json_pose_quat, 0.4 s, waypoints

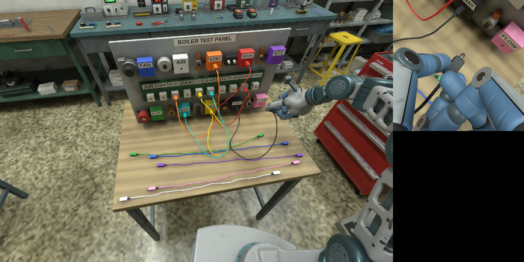R 619 -62 186, 45 45 -78, 40 -87 -27, 0, tips 0 -26 159, -23 0 98, 0 -14 135, -1 0 150. Base. Head 9 50. Camera 17 175 697, 64 10 -76, 15 -99 0
{"arm": {"position": [0.619, -0.062, 0.186], "rotation": [0.192, -0.929, -0.161, -0.274], "gripper": 0.000, "thumb": [0.000, -0.026, 0.159], "index": [-0.023, 0.000, 0.098], "middle": [0.000, -0.014, 0.135], "ring": [-0.001, 0.000, 0.150]}, "base": [0.000, 0.000, 0.000], "head": [0.155, 0.864]}

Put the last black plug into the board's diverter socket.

{"arm": {"position": [0.712, -0.033, 0.186], "rotation": [0.181, -0.932, -0.137, -0.283], "thumb": [0.000, 0.006, 0.141], "middle": [0.000, -0.010, 0.140], "ring": [0.015, 0.000, 0.138]}}
